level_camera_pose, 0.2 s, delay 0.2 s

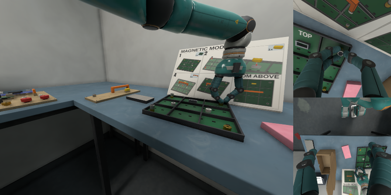R 232 -144 -9, 0 100 0, -84 0 54, 126, tips 0 -75 146, 12 74 147, -12 74 147. L 299 109 366, 0 100 1, 97 0 -25, 4, tips 0 11 144, 12 -12 146, -12 -11 146. Base. Head 33 16. Camera 941, 0 27 96, 100 0 0
R558464248500600500416500554126t500500500i500500500m500500500 L575527341500600501597500475004t500500500i500500500m500500500 B500500500 E500500

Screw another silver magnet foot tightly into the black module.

L574527341500600501547501412000t500490496i500510497m500508497 E499500
